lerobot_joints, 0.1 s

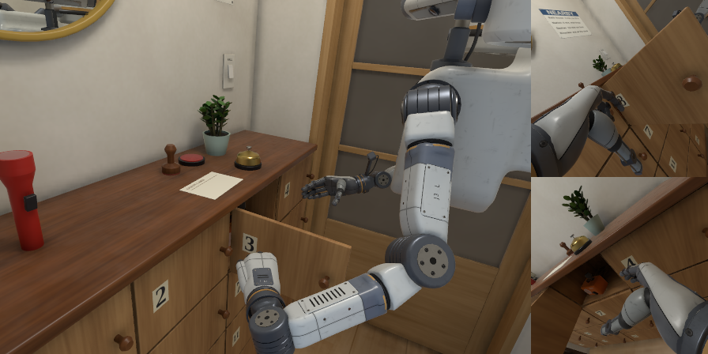R joints -34 43 -23 117 -138 -9 -123, 307 -76 815, 28 91 -31, 95 -30 0, 96, tips 15 -12 123, 21 106 124, 4 106 125, -13 107 122, -27 103 103. L joints -15 34 35 64 116 -96 -106, 294 346 788, 38 -57 -73, -43 59 -68, 67, tips 18 30 115, 23 -70 124, 6 -34 78, -9 -31 73, -19 -32 67. Torso joints 558. Camera 63 857 1245, 40 -84 -37, -89 -45 8
{"right_j1.pos": -33.7, "right_j2.pos": 43.0, "right_j3.pos": -23.3, "right_j4.pos": 116.7, "right_j5.pos": -137.8, "right_j6.pos": -8.6, "right_j7.pos": -123.1, "right_grip.pos": 100, "right_thumb_x.pos": 15.3, "right_thumb_y.pos": -12.0, "right_thumb_z.pos": 122.6, "right_index_x.pos": 21.3, "right_index_y.pos": 106.0, "right_index_z.pos": 123.8, "right_middle_x.pos": 3.9, "right_middle_y.pos": 106.2, "right_middle_z.pos": 125.0, "right_ring_x.pos": -12.8, "right_ring_y.pos": 106.8, "right_ring_z.pos": 121.8, "right_little_x.pos": -27.3, "right_little_y.pos": 103.0, "right_little_z.pos": 103.0, "left_j1.pos": -14.9, "left_j2.pos": 34.0, "left_j3.pos": 34.9, "left_j4.pos": 63.6, "left_j5.pos": 115.6, "left_j6.pos": -96.3, "left_j7.pos": -106.1, "left_grip.pos": 69, "left_thumb_x.pos": 17.5, "left_thumb_y.pos": 29.7, "left_thumb_z.pos": 115.0, "left_index_x.pos": 22.5, "left_index_y.pos": -69.7, "left_index_z.pos": 124.1, "left_middle_x.pos": 5.8, "left_middle_y.pos": -33.9, "left_middle_z.pos": 78.0, "left_ring_x.pos": -8.5, "left_ring_y.pos": -31.0, "left_ring_z.pos": 73.3, "left_little_x.pos": -18.9, "left_little_y.pos": -32.5, "left_little_z.pos": 66.5, "t1.pos": 557.8}

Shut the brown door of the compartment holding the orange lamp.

{"right_j1.pos": -35.3, "right_j2.pos": 47.0, "right_j3.pos": -23.0, "right_j4.pos": 117.6, "right_j5.pos": -133.9, "right_j6.pos": -11.5, "right_j7.pos": -124.5, "right_grip.pos": 100, "right_thumb_x.pos": 14.4, "right_thumb_y.pos": -12.5, "right_thumb_z.pos": 122.9, "right_index_x.pos": 21.3, "right_index_y.pos": 106.1, "right_index_z.pos": 123.8, "right_middle_x.pos": 3.9, "right_middle_y.pos": 106.2, "right_middle_z.pos": 124.9, "right_ring_x.pos": -12.8, "right_ring_y.pos": 106.5, "right_ring_z.pos": 122.1, "right_little_x.pos": -27.6, "right_little_y.pos": 104.6, "right_little_z.pos": 102.6, "left_j1.pos": -15.0, "left_j2.pos": 34.0, "left_j3.pos": 35.0, "left_j4.pos": 63.9, "left_j5.pos": 115.7, "left_j6.pos": -96.2, "left_j7.pos": -105.9, "left_grip.pos": 69, "left_thumb_x.pos": 17.4, "left_thumb_y.pos": 31.6, "left_thumb_z.pos": 114.2, "left_index_x.pos": 22.2, "left_index_y.pos": -70.0, "left_index_z.pos": 124.2, "left_middle_x.pos": 5.8, "left_middle_y.pos": -34.1, "left_middle_z.pos": 78.1, "left_ring_x.pos": -8.7, "left_ring_y.pos": -30.9, "left_ring_z.pos": 74.2, "left_little_x.pos": -18.1, "left_little_y.pos": -32.6, "left_little_z.pos": 66.3, "t1.pos": 557.1}
